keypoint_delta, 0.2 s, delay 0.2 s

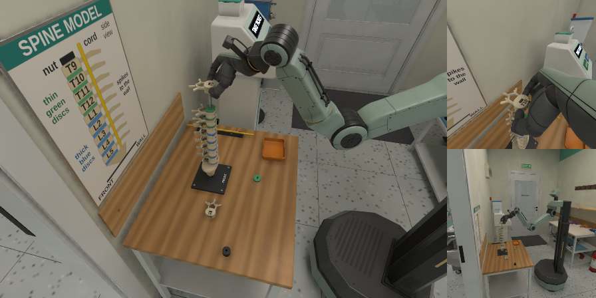R -46 396 652, -59 81 -6, -13 -3 99, 20, tips 21 29 129, 23 82 130, 8 54 76, -13 52 67. Base. Camera 825, -1 71 71, 100 1 0

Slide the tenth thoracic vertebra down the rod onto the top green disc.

R499514500498500516502500486t500507498i501492498m500500500r500500500 B500500500
